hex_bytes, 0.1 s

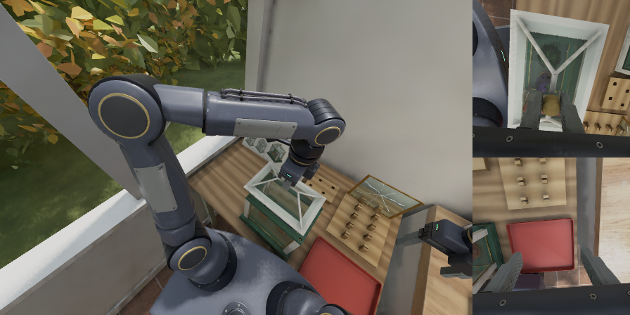R 461 455 58, -1 100 0, 73 1 -68, 80. L 157 412 243, 1 100 1, 65 -1 76, 23. Base. Camera 739, 0 77 64, 100 0 0

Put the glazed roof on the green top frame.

8018058028008008004617DC7EF855800800800FFF800800800
